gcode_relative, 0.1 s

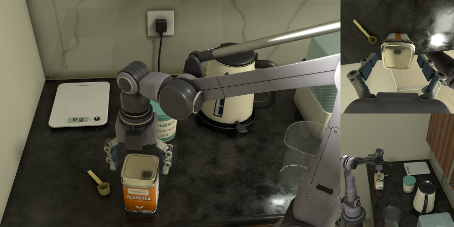R 351 48 113, 0 0 -100, -82 -57 0, 100. Camera -45 426 714, 49 -60 -63, -77 -64 1

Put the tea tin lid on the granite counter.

G91 G1 X0.0 Y0.0 Z0.0 A0.0 B0.0 C0.0 S61.5
